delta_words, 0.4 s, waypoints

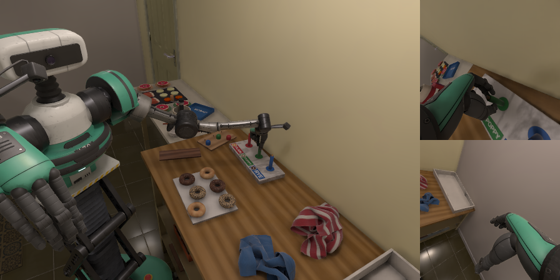R -232 304 268, 0 100 0, 85 0 -53, 96, tips 15 -12 123, 21 106 124, 4 106 125, -13 107 122, -28 104 102. L 253 748 1083, 0 100 2, -4 2 -100, 19, tips 15 -30 124, 24 -64 125, 6 -64 125, -10 -40 66, -22 -39 60. Base. Camera 841, 0 55 83, 100 0 0

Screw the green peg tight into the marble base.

R right 0 tipaway 0 L right 0 cw 1 close 9t500495500i500504500m500504500r500500500l500500499 B500500500
